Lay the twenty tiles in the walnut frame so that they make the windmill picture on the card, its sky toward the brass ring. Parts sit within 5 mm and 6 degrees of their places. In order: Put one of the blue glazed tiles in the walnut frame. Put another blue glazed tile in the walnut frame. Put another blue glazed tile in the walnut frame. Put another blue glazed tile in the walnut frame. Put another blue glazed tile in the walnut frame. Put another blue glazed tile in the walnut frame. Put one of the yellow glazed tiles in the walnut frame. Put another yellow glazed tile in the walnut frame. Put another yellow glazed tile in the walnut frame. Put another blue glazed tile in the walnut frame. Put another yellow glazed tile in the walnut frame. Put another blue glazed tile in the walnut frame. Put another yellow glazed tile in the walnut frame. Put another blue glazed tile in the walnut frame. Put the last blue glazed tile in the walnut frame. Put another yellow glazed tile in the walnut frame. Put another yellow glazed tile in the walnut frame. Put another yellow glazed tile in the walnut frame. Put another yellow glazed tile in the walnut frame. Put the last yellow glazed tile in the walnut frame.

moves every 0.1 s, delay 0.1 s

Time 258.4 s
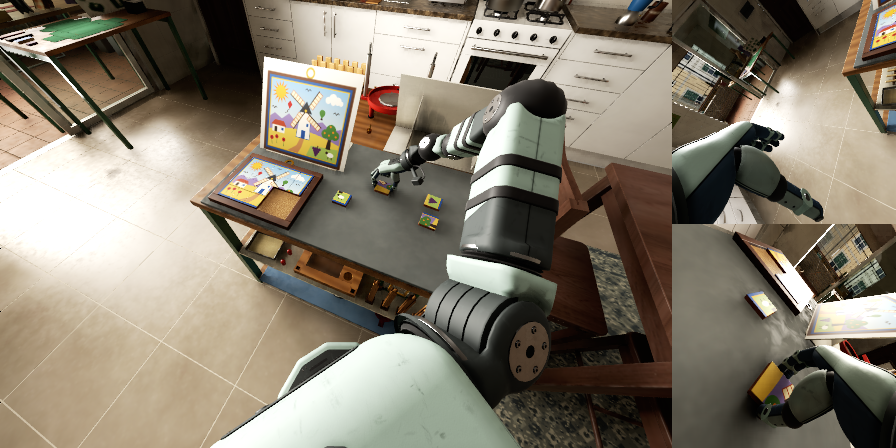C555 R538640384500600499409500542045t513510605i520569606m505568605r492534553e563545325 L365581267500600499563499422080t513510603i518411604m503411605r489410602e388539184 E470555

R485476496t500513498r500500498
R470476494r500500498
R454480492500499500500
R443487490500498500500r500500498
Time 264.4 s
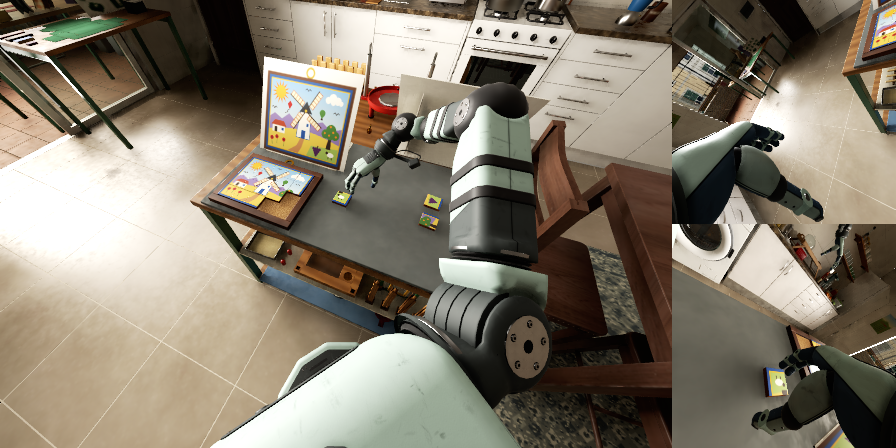C555 R521628370494600497410493458062t513502605i520576605m505576605r492534555e555549328 L365581267500600499563499422080t513510603i518411604m503411605r489410602e388539184 E470555

R563500496502479497500
R564500496502478498500
R564500496502478499500
R563501496501479499500
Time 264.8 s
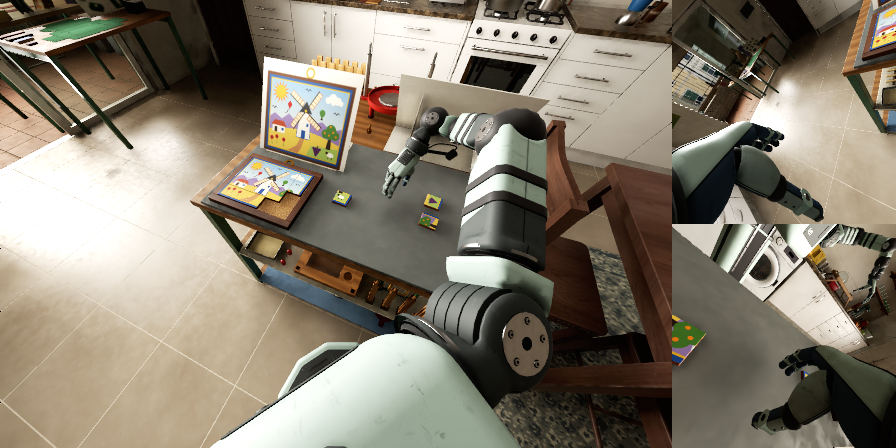C555 R547628369499600499427499432062t513502605i520576605m505576605r492534555e568558327 L365581267500600499563499422080t513510603i518411604m503411605r489410602e388539184 E470555

R554501496500482499500
R544502497500485499500e507511498
R531502498500489500500e502504500
R520502498500493500500e501500500
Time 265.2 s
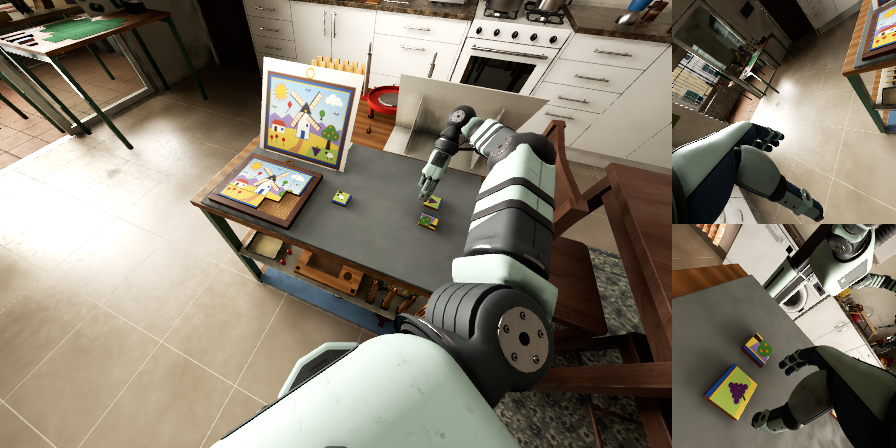C555 R570629368500600499448499415062t513502605i520576605m505576605r492534555e576565325 L365581268500600499563500422080t513510603i518411604m503411605r489410602e388539184 E470555

R510501499e498500501
R505500499501499499500e499499500
hold
hold
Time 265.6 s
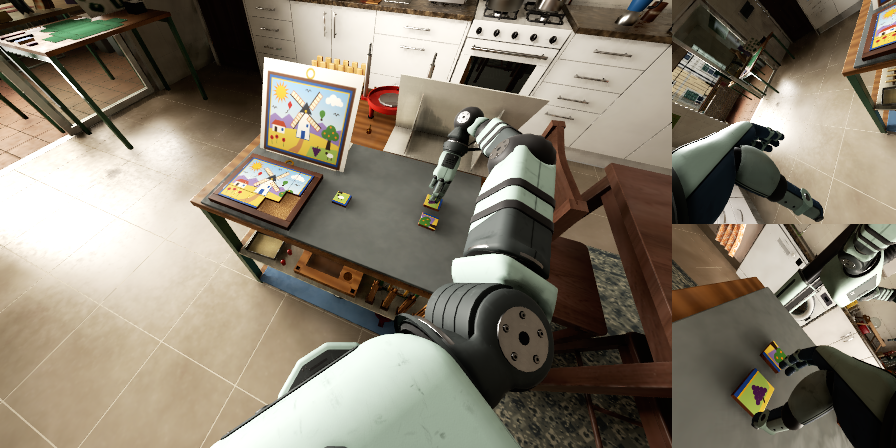C555 R576629368500600499453499412062t513502605i520576605m505576605r492534555e576565325 L365581268500600499563500422080t513510603i518411604m503411605r489410602e388539184 E470555

hold
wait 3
R499499498
R498499498
hold
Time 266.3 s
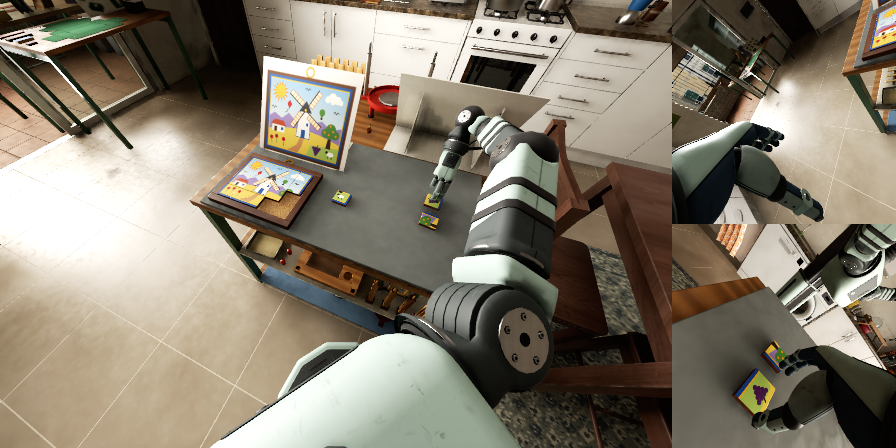C555 R576629368500600500453500411062t513502605i520576605m505576605r492534555e576564325 L365580268500600499563499422080t513510603i518411604m503411605r489410602e388538184 E470555

hold
hold
R500514498500499500500
R500527497t500502500i500499500m500498500
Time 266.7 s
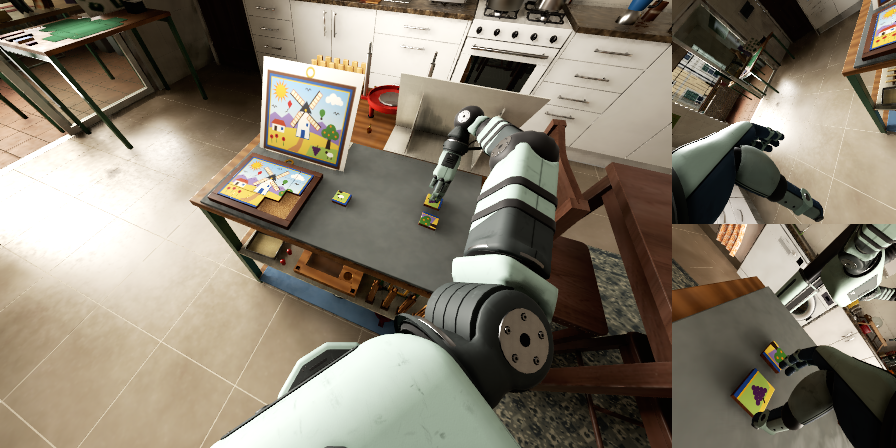C555 R576629368500600500454500411062t513502605i520576605m505576605r492534555e576564325 L365580268500600499563499422080t513510603i518411604m503411605r489410602e388538184 E470555

R500527497t500505500i500495500m500495500
R500518498t500508500i500492500m500491500
R500508499t500505500i500494500m500495500
Rt500504500i500495500m500495500
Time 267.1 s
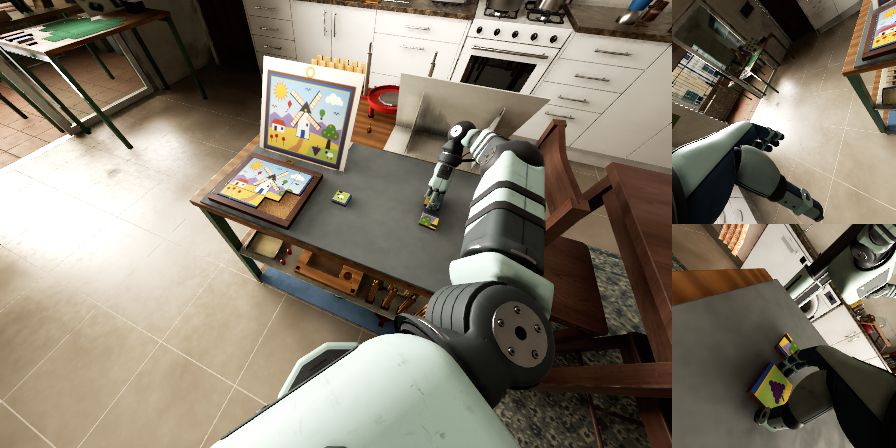C555 R576639367500600499454499411051t513507605i520571605m505570605r492534555e574569326 L365580267500600499563499422080t513510603i518411604m503411605r489410602e388538184 E470555

Rt500504500i500496500m500496500
Rt500504500
Ri500499500m500499500
Rt500509499i499497499m500497499r500500498
R499498498t500514499i499495500m500495499
R499491498501500500500r500500497
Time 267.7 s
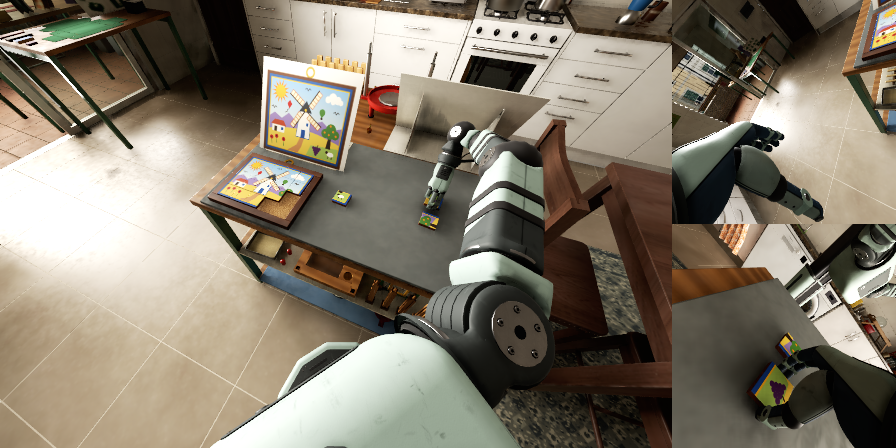C555 R576639367500600499454500411046t513509604i520568605m505568605r492534554e574570326 L365580268500600499563499422080t513510603i518411604m503411605r489410602e388538184 E470555

R497483498t501514499i500492500m500492499
R485477497500505500500i500491499r500500498
R468476496500510500500r500500498
R451480496500515500500i499493499r500500498
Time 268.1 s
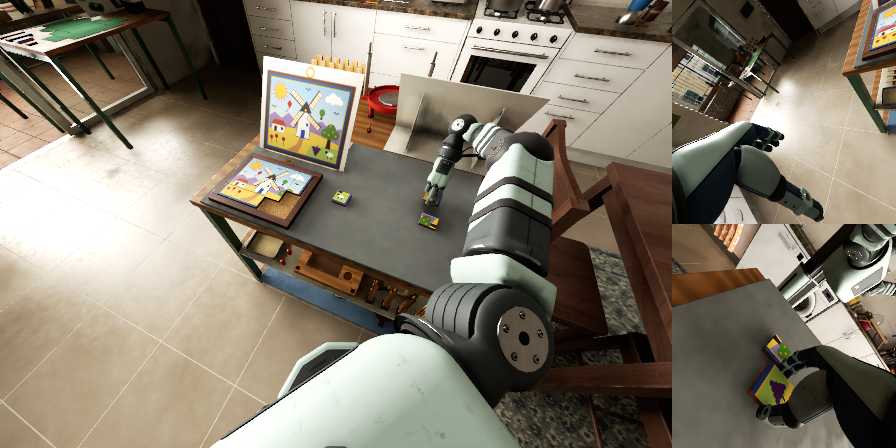C555 R572633367500600500450500413045t513509605i520567606m506567606r492534552e575565325 L365580267500600499563500422080t513510603i518411604m503411605r489410602e388538184 E470555

R441486495499519500500
R436493494499521500500r500500498
R435497494499522500500
R435499494499522499500
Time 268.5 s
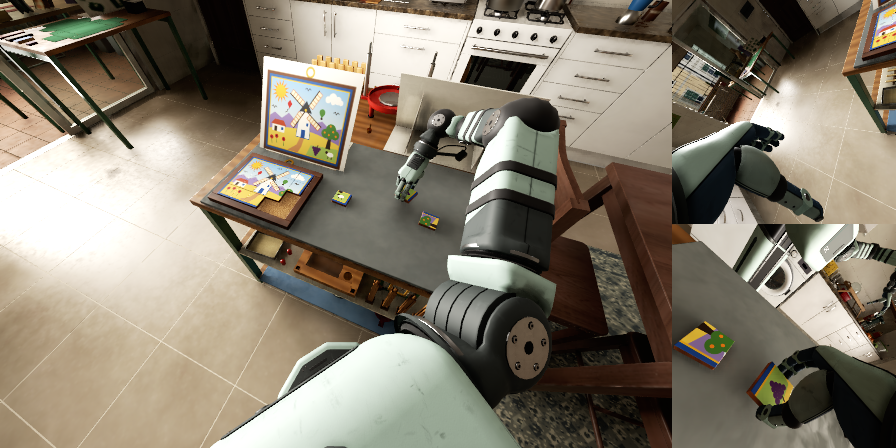C555 R548628365501600500429501430045t513509605i520567606m506567606r492534550e567552326 L365580268500600499563499422080t513510603i518411604m503411605r489410602e388538184 E470555

R435499495498522499500r500501498
R436499495498521499500
R436499495498521499500
R436499495498521499500
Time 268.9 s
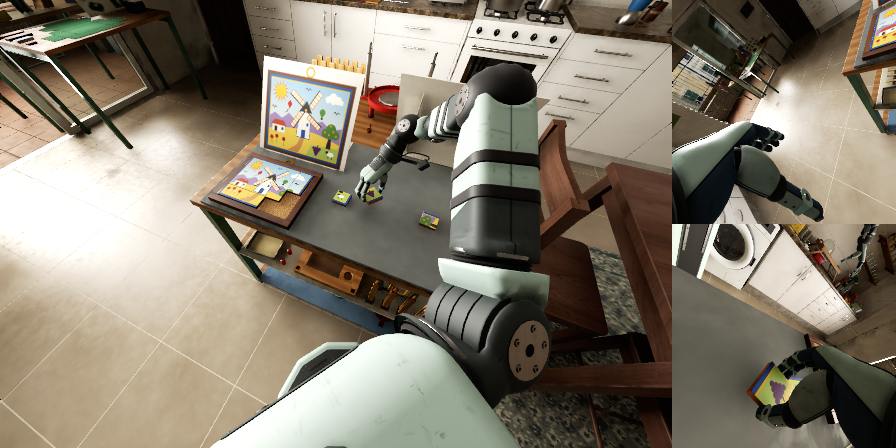C555 R520628363502600497410501456045t513509605i520567606m505567606r492535548e551541326 L365580267500600499563499422080t513510603i518411604m503411605r489410602e388538184 E470555

R437499495497521499500r500501499
R437499495497521500500
R437499496498521500500
R437499496498522500500
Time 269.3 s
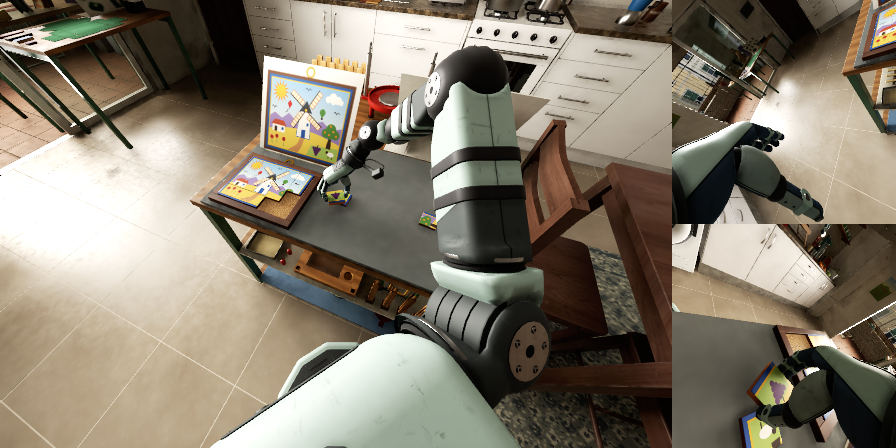C555 R493628362501600493401500485045t513509605i520567606m505567606r492536547e538536324 L365581267500600499563499422080t513510603i518411604m503411605r489410602e389538184 E470555

R438499495499522500500
R438499495499521500500
R439499496500520500500
R446501497500518500500
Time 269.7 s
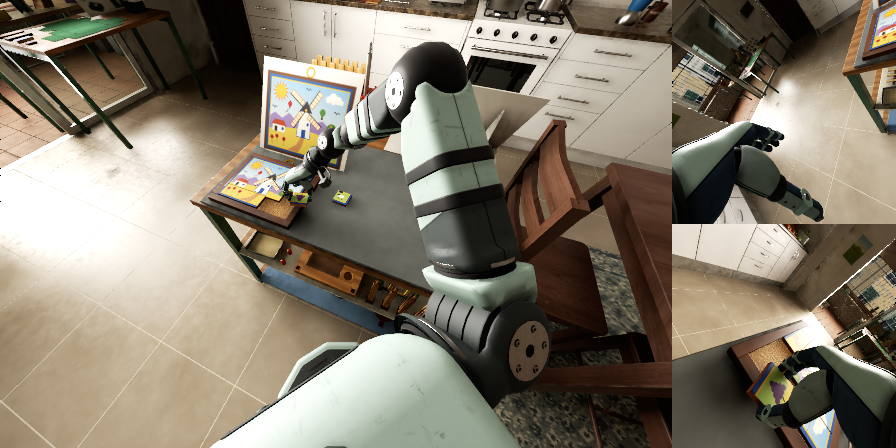C555 R466628360499600490401501516045t513509605i520567606m505567606r492536546e524534320 L365581267500600499563499422080t513510603i518411604m503411605r489410602e389538184 E470555

R455503497500516501500
R468506497500512501500
R481507499501507500500
R492505500501503500500
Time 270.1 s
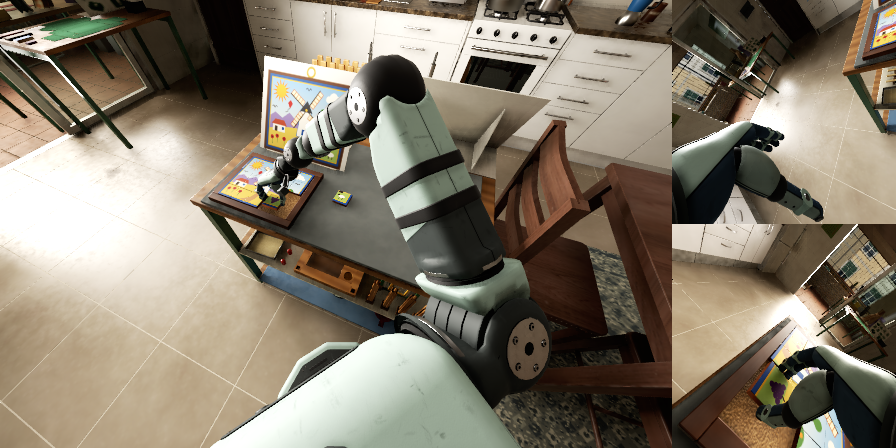C555 R449630359497600491407501536045t513509605i520567606m505567606r492536546e512536317 L365581267500600499563499422080t513510603i518411604m503411605r489410602e389538184 E470555

R498503500
hold
hold
hold
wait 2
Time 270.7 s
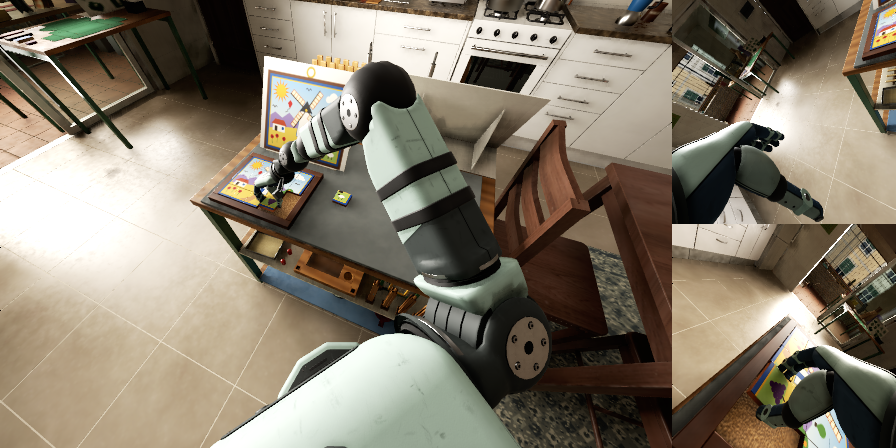C555 R447632359497600491407501538045t513509605i520567606m505567606r492536546e510538317 L365581267500600499563499422080t513510603i518411604m503411605r489410602e389538184 E470555

R503499500
hold
hold
hold
R501505501500501501500
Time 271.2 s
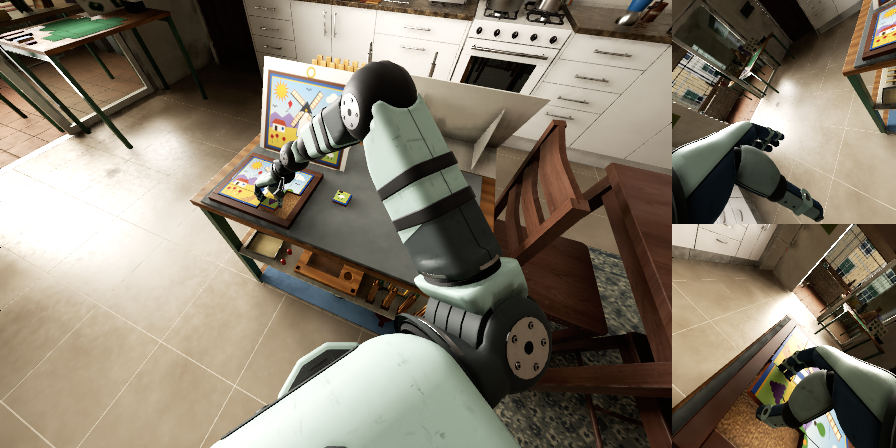C555 R447632359497600491407500537045t513509605i520567606m505567606r492536546e510538317 L365581267500600499563499422080t513510603i518411604m503411605r489410602e389538184 E470555

R501511502501501502500
R502509503
R503504504501500500500
R503503502505500498500
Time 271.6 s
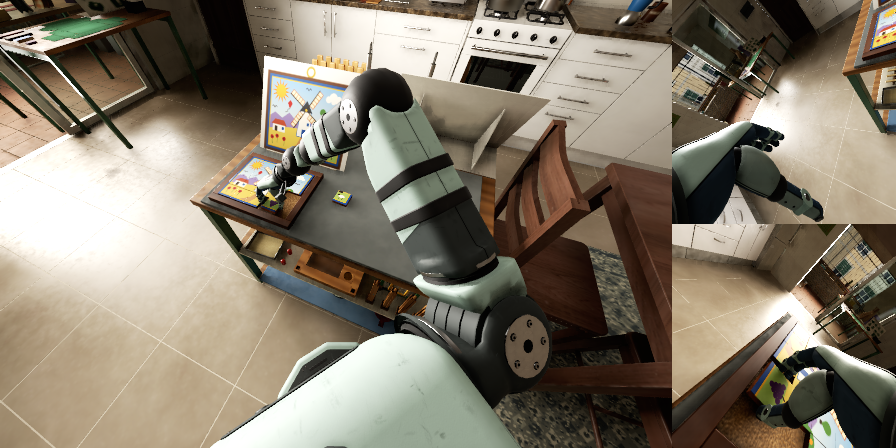C555 R447635360495600492408499538045t513509605i520567606m506567606r492536546e510540318 L365581267500600499563499422080t513510603i518411604m503411605r489410602e389538184 E470555

R502505500509500496500t500511499i500495500m499495499
R502504500508500497500t499504500i500498500m500498500
R501501501504500500500t499500500i499500500m500501500
R503498501503501507500t499499500i499501500
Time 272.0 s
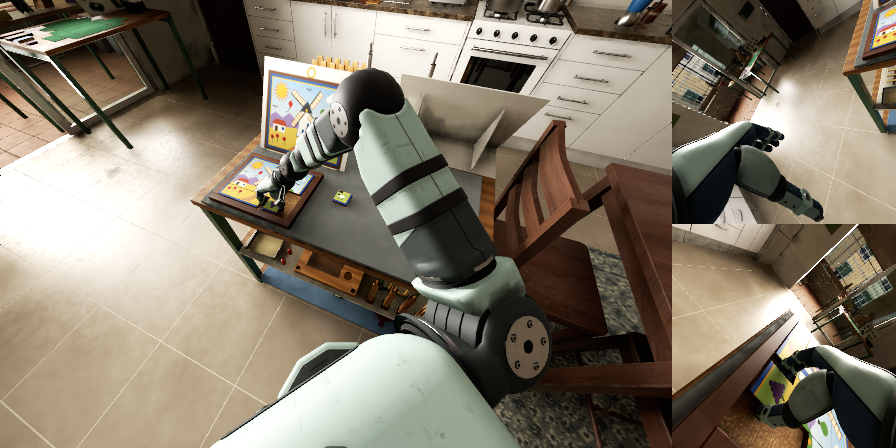C555 R448636360499600501407498538046t514508605i521567606m506567606r492536546e507539316 L365581268500600499563499422080t513510603i518411604m503411605r489410602e389538185 E470555

R503495500504501513500m500501500
R498495501505501512500t499499500i500501500m500501500
R491496503503500508500t500497500i500503500m500503500
R488498503t500496500i500505500m500506500r500499503
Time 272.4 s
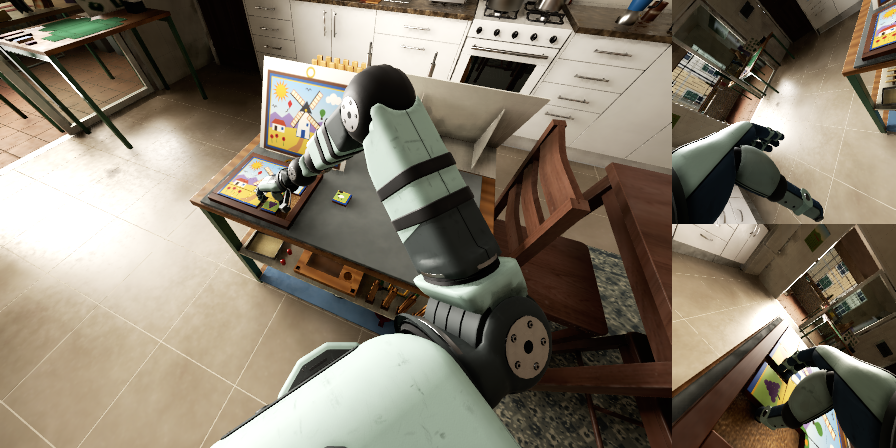C555 R446635361484599507409483538049t513507605i520569606m506569606r492536546e510539318 L365580267500600499563500422080t513510603i518411604m503411605r489410602e388538184 E470555

R491499503501500502500m500505500r500498505
Rr500498507
R500499500500500500500
Rt500501500r500500504
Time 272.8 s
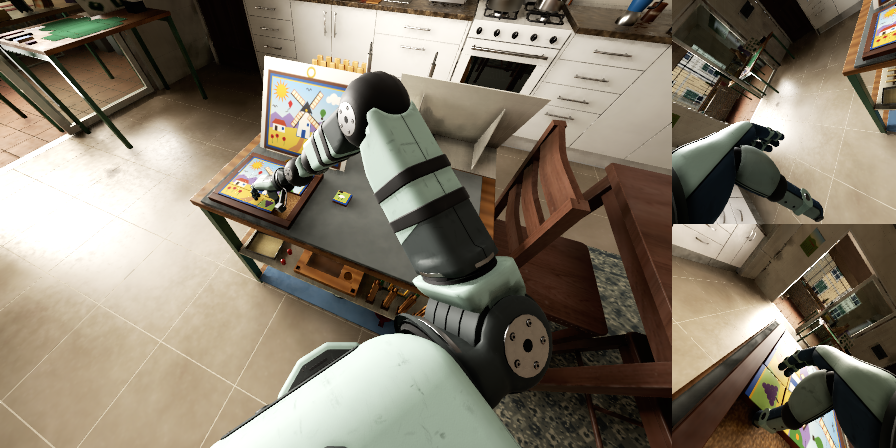C555 R443635362482598507410480538058t513503605i520573606m506574606r492534552e510541318 L365581267500600499563499422080t513510603i518411604m503411605r489410602e389538184 E470555

hold
R501500500
R503498499t500498500i500503500m499503500r500500501
R506495497
R515490496
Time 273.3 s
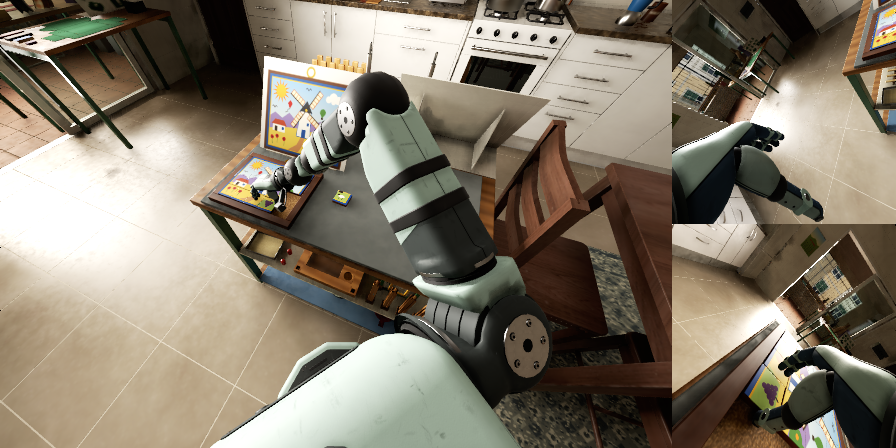C555 R443635362482598507409481538058t513503605i520574606m506575606r492534555e510541318 L365581267500600499563499422080t513510603i518411604m503411605r489410602e389538184 E470555

R528485496t500500499
R542484495t500501500
R553488493500500500500
R560494492499501499500
